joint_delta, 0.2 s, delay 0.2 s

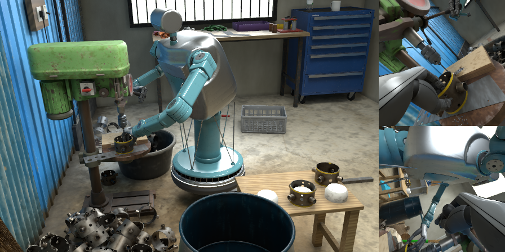R joints -30 42 24 118 -39 77 38, 313 -247 208, 48 72 -51, -29 67 68, 0, tips 12 52 120, 19 46 124, 2 49 127. L joints 83 30 -107 95 13 -4 43, 501 -28 62, 11 -37 -92, -23 89 -38, 16, tips 15 -31 124, 21 -62 125, 4 -62 125. Torso joints 46. Base. Camera 1139 1700 897, -47 -79 -38, -85 52 -4

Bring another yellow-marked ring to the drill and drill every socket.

R496504508497507510502500t505506498i501490495m502492495 L619421345374532698531487t500494500i500509500m500505500 B500500500
